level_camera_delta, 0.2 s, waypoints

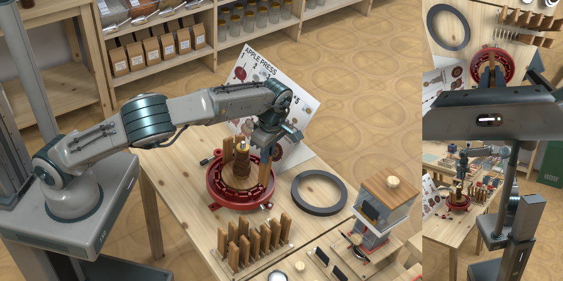R 154 900 857, 0 100 0, -69 0 -73, 11. Base. Camera 1936, 0 70 72, 100 0 0

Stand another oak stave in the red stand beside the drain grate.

R500490560500484499489 B500500500
